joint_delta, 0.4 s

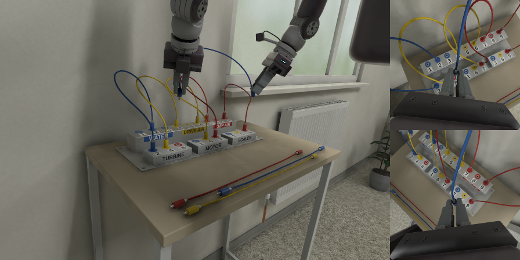R joints 4 29 39 97 104 23 23, 481 -137 194, 36 35 -87, 77 -63 6, 11. L joints -3 43 21 95 114 14 36, 553 114 195, 43 -25 -87, -57 -82 -5, 11. Torso joints 901. Base. Camera 10 507 284, 73 -62 -30, -63 -78 6

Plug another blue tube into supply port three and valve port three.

R517680521310515647453489 L551691461323479644469489 T497 B500500500
